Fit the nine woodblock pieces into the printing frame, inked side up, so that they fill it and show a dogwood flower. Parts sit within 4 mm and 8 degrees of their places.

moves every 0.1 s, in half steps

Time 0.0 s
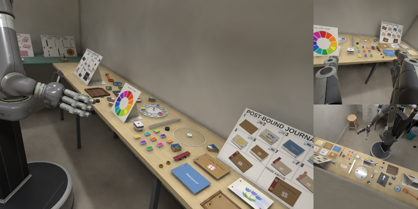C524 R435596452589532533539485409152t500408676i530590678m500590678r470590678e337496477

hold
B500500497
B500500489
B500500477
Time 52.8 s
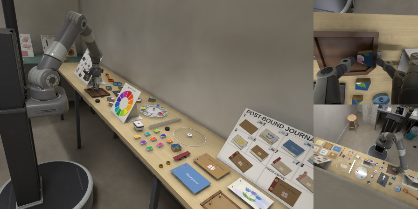C524 R387646648496600507443492582061t500457676i530623659m500541678r470624657e384518564

R519454491507508498500
R549456477516516495500
R570466469526522491500
R580478466532526491500
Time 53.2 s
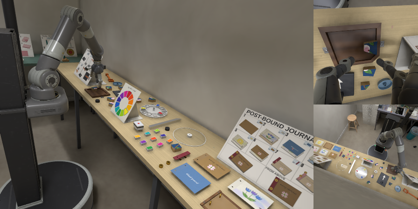C524 R396637644501598519451484586062t500456676i530625657m500542678r470625657e383510553

R577486467535528490500
R577490467533528487500
R577492467533528489500
R580494466532530491500
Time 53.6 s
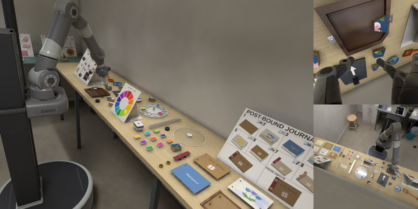C524 R414634638515590542468464588062t500456676i530625657m500542678r470625657e381504541

R587494464530534492500
R588492465525536495500
R592492466516536501500
R597494465510536507500
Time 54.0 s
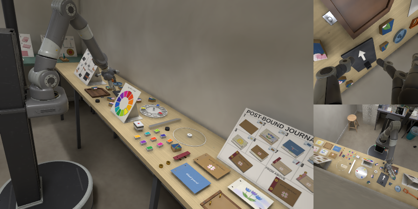C524 R433633630529581551491449586062t500456676i530625657m500542678r470625657e380503538

R599492466502536513500
R594492468492534519500
R589490471485532522500e530512511
R586492472480530525500
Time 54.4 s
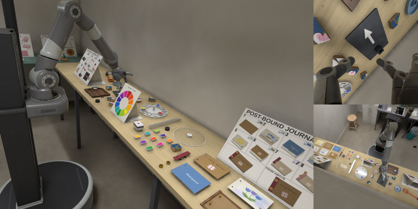C524 R454631622530587540520453586062t500456676i530625657m500542678r470625657e388505537

R581494475479528527500
R584496474477526528500
R584498474477524528500
R581504475480524525500
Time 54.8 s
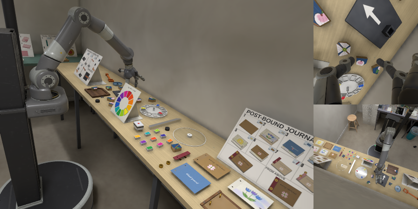C524 R472630616517597519545475586062t500456676i530625657m500542678r470625657e399512545

R570514476483520520500
R554526481489516515500
R533530489493510508500
R514526496497504503500
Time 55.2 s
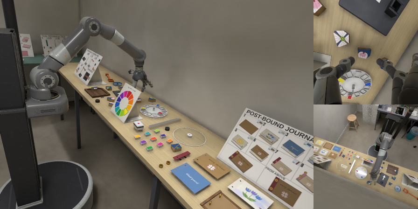C524 R484635612506599509558490581062t500456676i530625657m500542678r470625657e410522551

R503514499500502500500
R500508500
hold
hold
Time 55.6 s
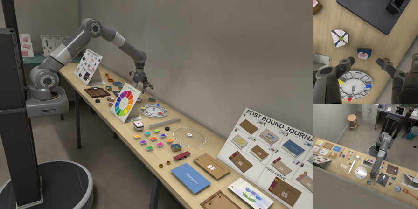C524 R484637612506599508559490580062t500456676i530625657m500542678r470625657e411524551

hold
hold
hold
R500506500
R500516500
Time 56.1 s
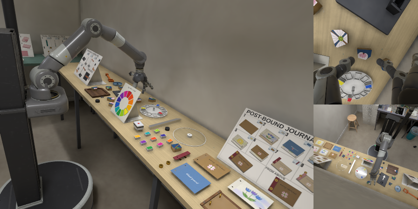C524 R484638612506599508559490580062t500456676i530625657m500542678r470625657e411524551

R500528500
R501534503
R501538503
R500538500
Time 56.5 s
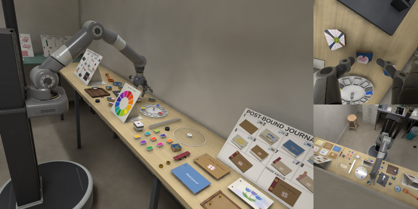C524 R485646612506599508559490580062t500456676i530625657m500542678r470625657e414527553

R499532497
R498524499
R500516500
R500510500
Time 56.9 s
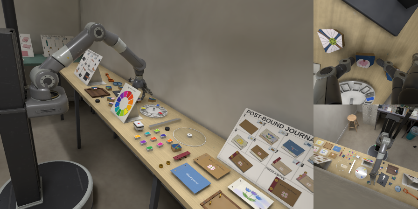C524 R485651612506599508559490580062t500456676i530625657m500542678r470625657e415529554

hold
hold
Rt500499500
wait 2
Rt500508500m500491500
Rt500512500m500488500
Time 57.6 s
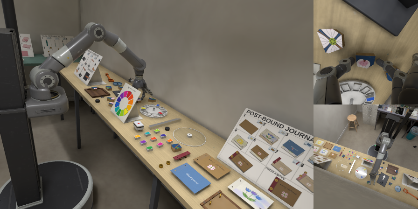C524 R485651612506599508559490580057t500458676i530625657m500539678r470625657e415529555

Rm500488500
Rt500512500m500487500
Rt500501500i500499501m500496499
Rt500504498i500495504m500491497r500495504
Rt500507497i500493506m500486495r500493506
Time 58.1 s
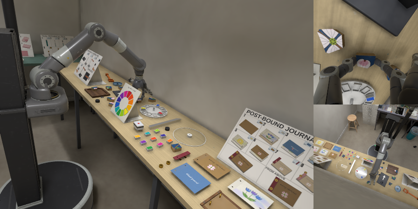C524 R485651612506599508559490580047t500463676i530624658m500534679r470624657e415529555

Rt500508497i500492506m500485495r500493506
R500502500t500510498i500492506m500485496r500492506
Ri500492506r500492506
Ri500492505r500492506
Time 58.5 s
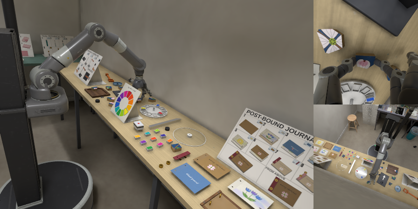C524 R485651612506599508559490580046t500463676i530614665m500532678r470614665e415529555

Ri500492505r500492505
Ri500492505r500492505
R500496500i500492505r500492505
R500490500i500492504r500492505
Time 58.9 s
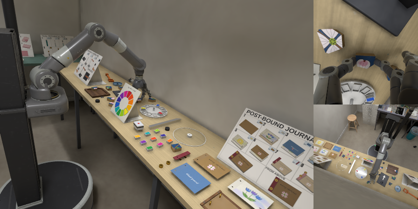C524 R485651612506599508559490580046t500463676i530606670m500532678r470606670e415529555

R500476500i500492504r500492504
R500460500500504500500i500492504
R484452505503512497500
R456456514508524494500r500496501
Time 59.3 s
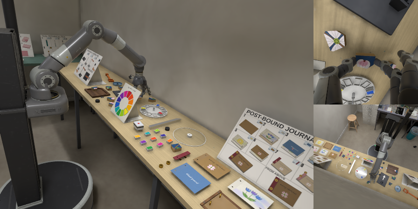C524 R483644613507599509562488578046t500463676i530596676m500532678r470597675e412525553

R435464520513534492500
R428478522515538492500
R428488522517538493500
R431492520520538496500
